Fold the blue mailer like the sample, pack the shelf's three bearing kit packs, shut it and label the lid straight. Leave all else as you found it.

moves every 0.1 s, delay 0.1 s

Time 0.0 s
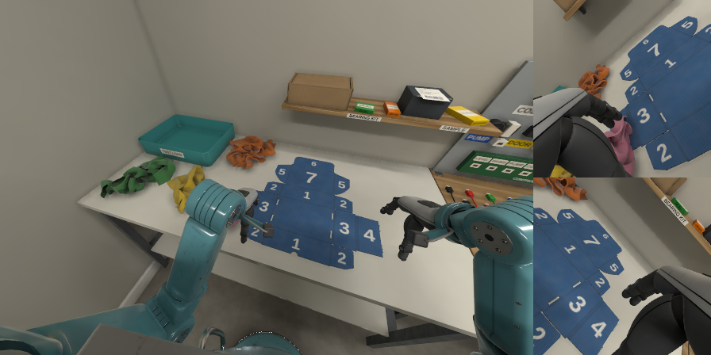C544 R578598302500600500517500599096t515488623i521606624m504606625e597605238 L490607316500600500483500401096t515512623i521394624m504394625e451613260 E510544

hold
B501496499
B503486495
B505472489
B506459485
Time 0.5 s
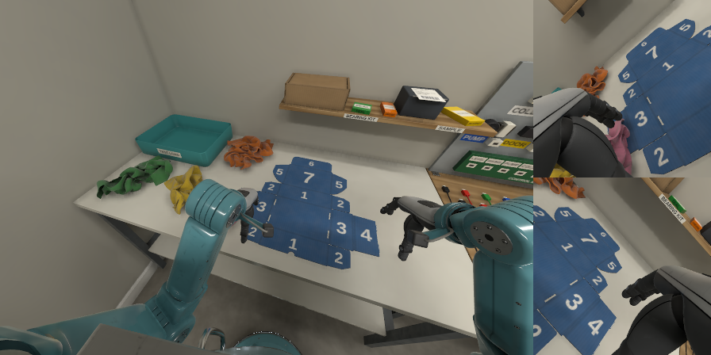C544 R578598302500600500517500599096t515488623i521606624m504606625e596605238 L490607316501600500483500401096t515512623i521394624m504394625e451613260 E510544

B508449482
B509444479
B510442478
B509443479
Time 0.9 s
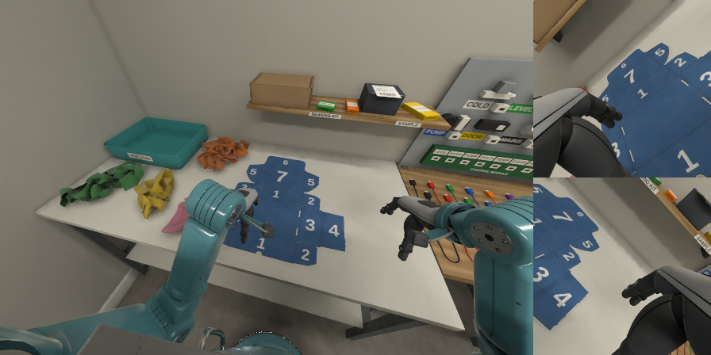C544 R578598302500600500517500599096t515488623i521606624m504606625e593605239 L490607316500600500483500401096t515512623i521394624m504394625e448613260 E510544

B508449481
B507458484
B505469488
B503482493
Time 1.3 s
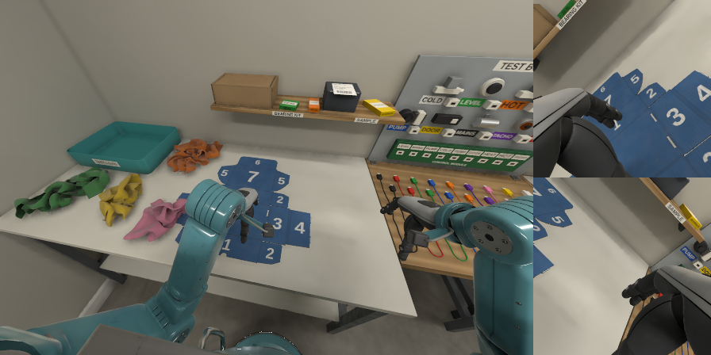C544 R578599302500600500517500599096t515488623i521606624m504606625e594605238 L490607316500600500483500401096t515512623i521394624m504394625e449613260 E510544

hold
hold
hold
hold
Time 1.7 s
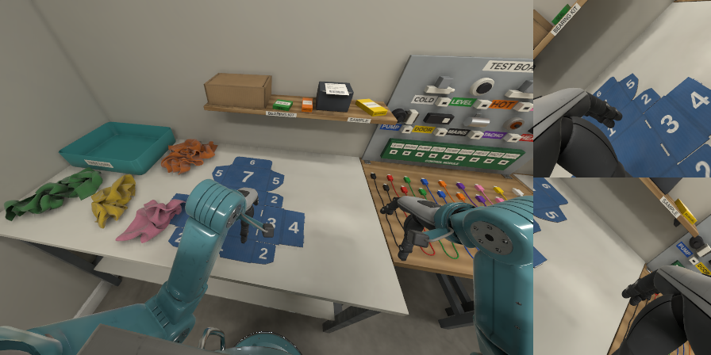C544 R578598302500600500517500599096t515488623i521606624m504606625e597605238 L490607316500600500483500401096t515512623i521394624m504394625e452613260 E510544

hold
hold
hold
E496500
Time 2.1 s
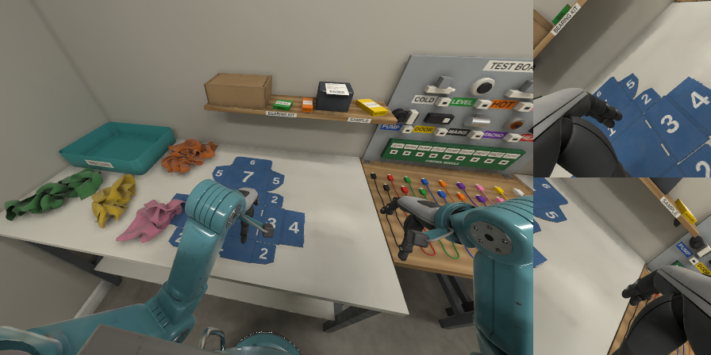C544 R578598302500600500517500599096t515488623i521606624m504606625e597605238 L490607316500600500483500401096t515512623i521394624m504394625e451613260 E510544

E480499
E463498
E459498
E471499
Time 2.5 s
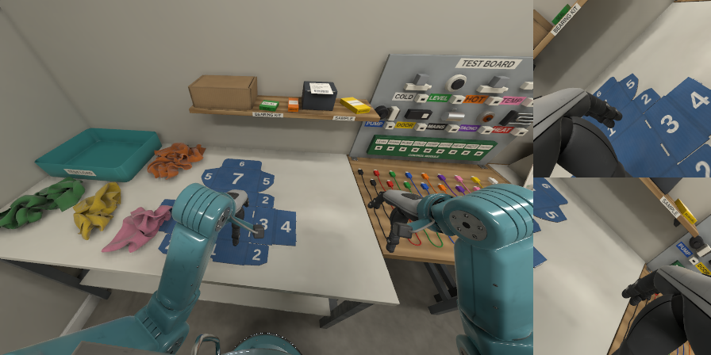C544 R571598309500600500507500600096t515488623i521606624m504606625e596605247 L482607315500600500492500400096t515512623i521394624m504394625e448613255 E504544

hold
hold
hold
hold
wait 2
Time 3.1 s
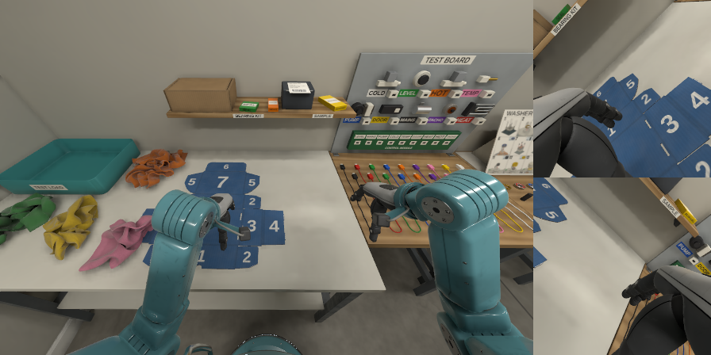C544 R564599314500600500500500600096t515488623i521606624m504606625e594605254 L475607313500600500500500400096t515512623i521394624m504394625e447613251 E500544

hold
L499501501
L497502503501502501500
L495504506502503502500e487500502
L493505509503504502500e481500503
L490506511503506503500e477499503
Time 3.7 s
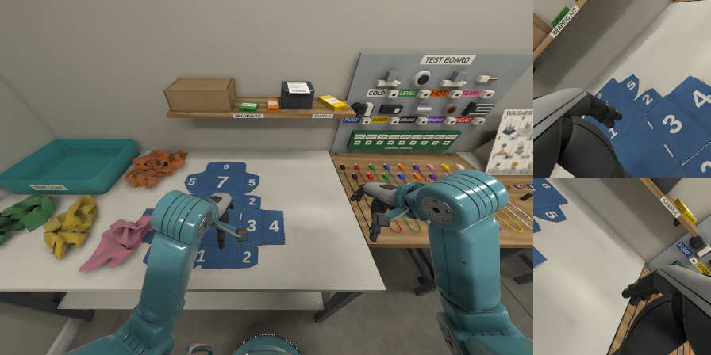C544 R564599314500600500500500600096t515488623i521606624m504606625e594605254 L474608315498600502497502400096t515512623i521394624m504394625e444613251 E500544

L488508513503507504500e472497503
L485509515503508504500e466496503
L482510515503510504500e461494502
L480511515503511503500e457491501
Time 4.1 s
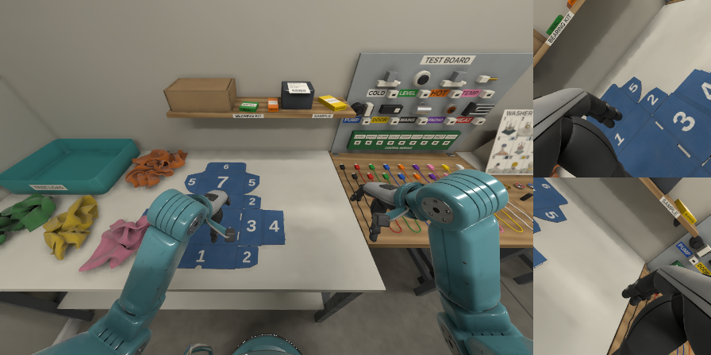C544 R564599314500600500500500600096t515488623i521606624m504606625e594605254 L468612321493600507486506401096t515512623i521394624m504394625e432612253 E500544

L478512514503511503500e454487500
L475512512501512503500e452483499
L473511510500512503500e451478499
L469509508499511502500e450473497
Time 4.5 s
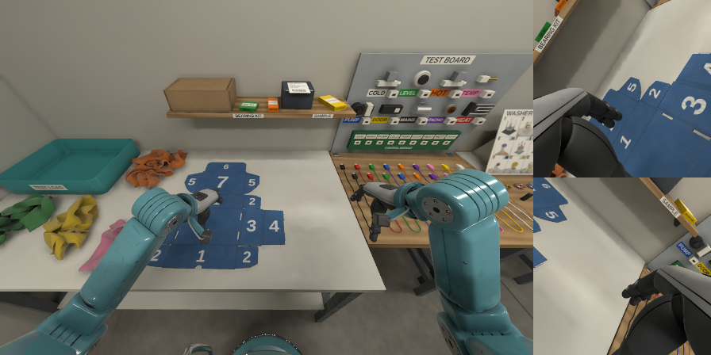C544 R564598314500600500500500600096t515488623i521606624m504606625e594605254 L458617327489599511468507405096t515512623i521394624m504394625e413607253 E500544

L466508506498510501500e450468495
L463504505498509500500e452464493
L460500504498507498500e454460491
L457494504498504497500e457455489
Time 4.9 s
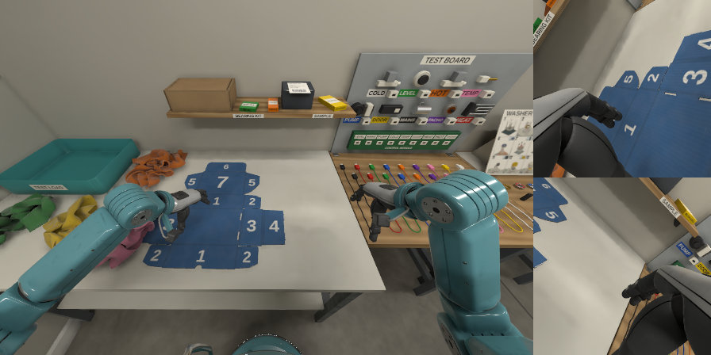C544 R564599314500600500500500600096t515488623i521606624m504606625e594605254 L443619329490599510455504411096t515512623i521394624m504394625e392594252 E500544

L456489503498502497500e462452488
L455484502499500496500e467450486
L455482500499498496500e472449485
L455481498499496496500e477449483
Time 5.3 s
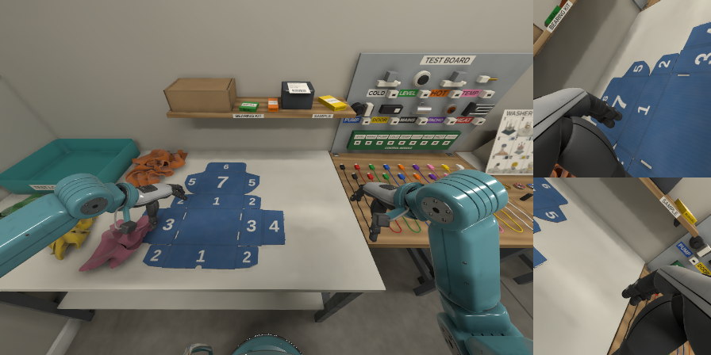C544 R564599314500600500500500600096t515488623i521606624m504606625e594605254 L424614330495600508453505412096t515512623i521394624m504394625e376574247 E500544

L456482496498495496500e482450483
L457484492497495497500e487452483
L458487490497494498500
L458489488497492498500
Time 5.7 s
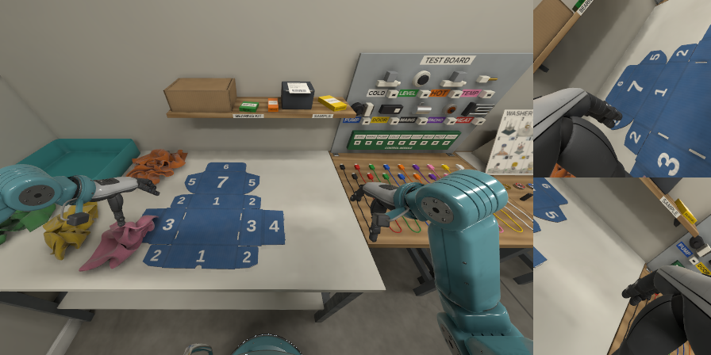C544 R564599314500600500500500600096t515488623i521606624m504606625e594605254 L403606327499600505461504408096t515512623i521394624m504394625e367548237 E500544

L459490487497491498500
L462490487498491499500e500466485
L465490488499492500500e501474485
L469490489499492500500e502478486
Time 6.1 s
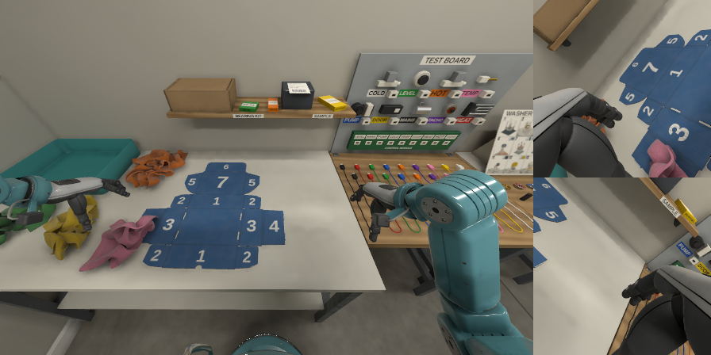C544 R564599314500600500500500600096t515488623i521606624m504606625e594605254 L389603322501600502472502404096t515512623i521394624m504394625e366536232 E500544

L474491490499493500500e503480491
L480493493499495500500
L486494496500496501500
L493497497
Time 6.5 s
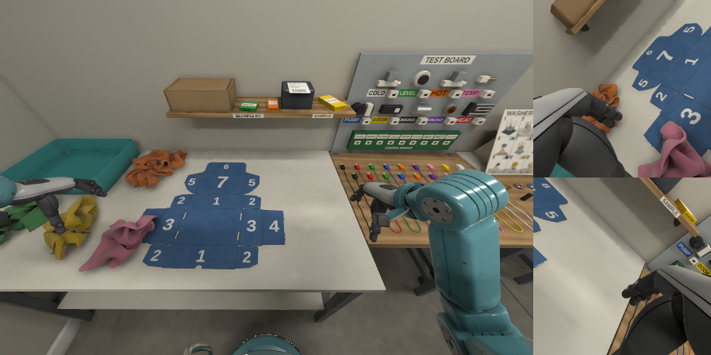C544 R564599314500600500500500600096t515488623i521606624m504606625e594605254 L378599319501600501481502402096t515512623i521394624m504394625e367527227 E500544

hold
hold
hold
Rt509505502i500504498m500501500 L500500500
Rt540530500i501512494m500511498
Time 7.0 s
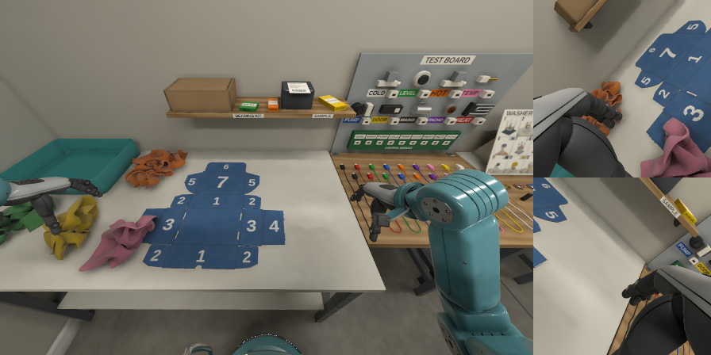C544 R564599314500600500500500600096t515488623i521606624m504606625e594605254 L377598318500600501482501402096t515512623i521394624m504394625e368526227 E500544

Rt558560485i504528483m500526493
Rt546583464i505535474m500534486
Rt504586453i504528476m500528485
Rt482559465i502513487m500516488
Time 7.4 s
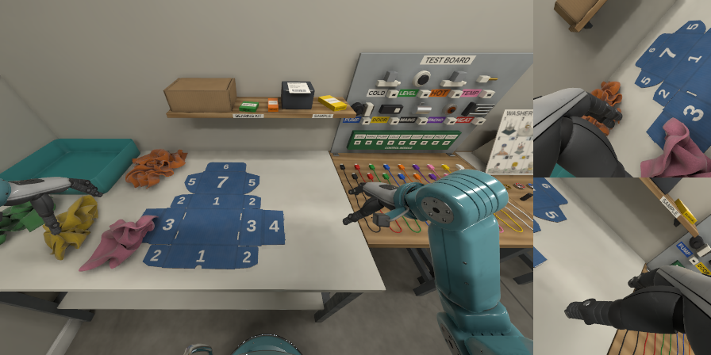C544 R564599314500600500500500600072t575544610i524630611m504632618e594605254 L377598318500600501482501402096t515512623i521394624m504394625e368526227 E500544

Rm500510491
Ri501503496m500507493
Rt494503499
R498500501500499500500
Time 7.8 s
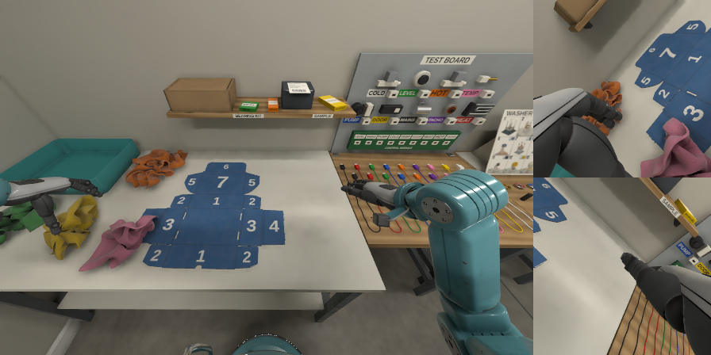C544 R564599314500600500500500600029t559602575i526640601m504651604e594605254 L377598318500600501482501402096t515512623i521394624m504394625e368526227 E500544

R492500506501494499500
R481501512501485499500e503495509
R469503518502477498500e506490515
R459505522503470498500e506487519
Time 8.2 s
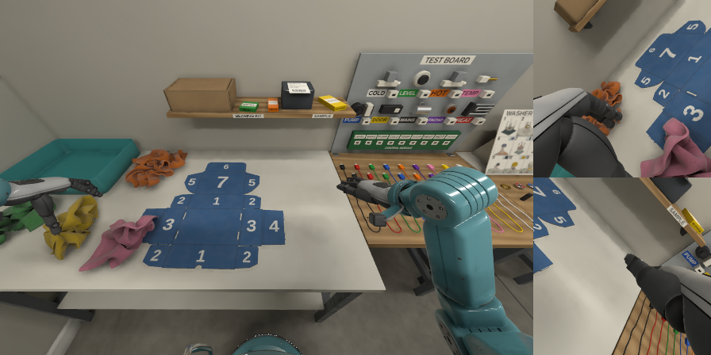C544 R560599317501600501489499599028t555604574i526640601m504653602e594604256 L377598318500600501482501402096t515512623i521394624m504394625e368526227 E500544

R452507522503466499500e506484523
R449510520503463499500e508480524
R450515517502463500500e509477524
R455518514502466502500e510475523
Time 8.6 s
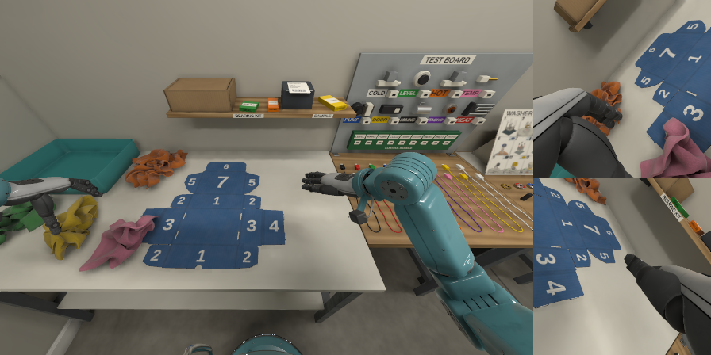C544 R539603327503600506439497579028t555604574i526640601m504653602e598595268 L377598318500600501482501402096t515512623i521394624m504394625e368526227 E500544

R463520513501471504500e511475521
R474521514501477504500e511474518
R484520516502483505500e510475515
R493518516502489505500e510478511
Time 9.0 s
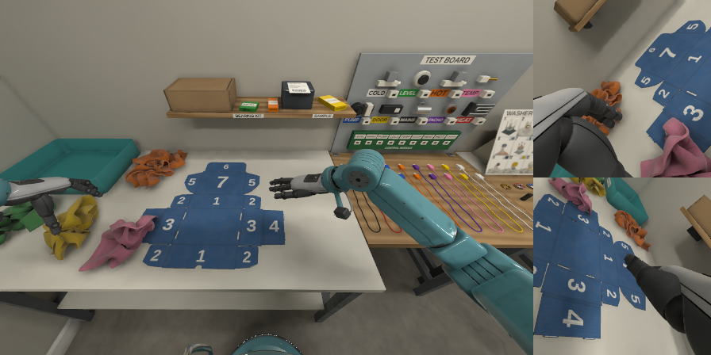C544 R525610332498600507415494552028t555604574i526640601m504653602e601586275 L377598318500600501482501402096t515512623i521394624m504394625e368526227 E500544

R500515516502493504500e508482509
R503510514e506486506
R503506510501499502500e504491503
R502503505501499501500e502495501
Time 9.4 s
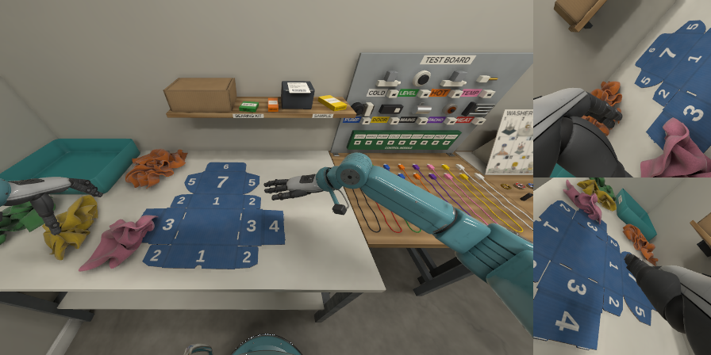C544 R524616338492599509410489542028t555604574i526640601m504653602e604578279 L377598318500600501482501402096t515512623i521394624m504394625e368526227 E500544

hold
hold
hold
R500503500 L500503500
R500509500e499514499 L500509501e500508501
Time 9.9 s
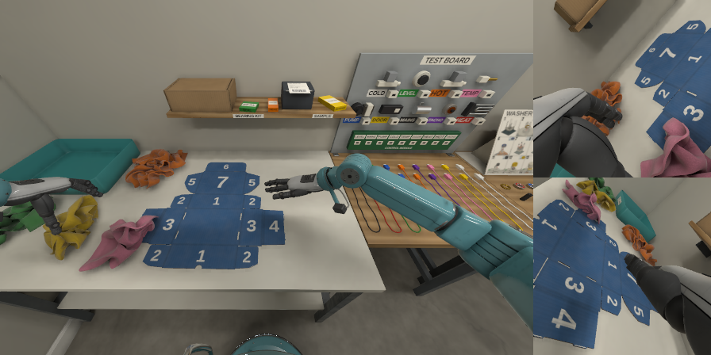C544 R524617340491599510410488541028t555604574i526640601m504653602e604577280 L377598318500600501482501402096t515512623i521394624m504394625e368526227 E500544

R500517500e498526500 L500517501e501515501
R500523500e499532500 L500523501e501519502
R500527501e498532500 L500526501e501520503
R500526500e499530500 L500526500e501520503
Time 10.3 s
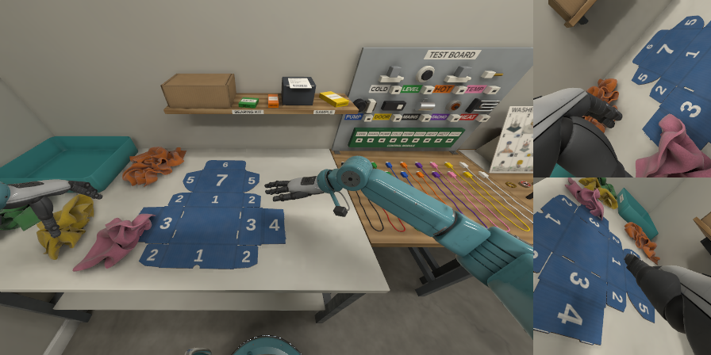C544 R524618338491599509410488541028t555604574i526640601m504653602e604580277 L377599317500600501482501402096t515512623i521394624m504394625e368526226 E500544

R499524499e500527501 L500524500e501518503
R500521500e500525502 L500521500e501516502
R500519501e501524503 L500519500e501516502
R500520500e501525503 L500520500e501517502
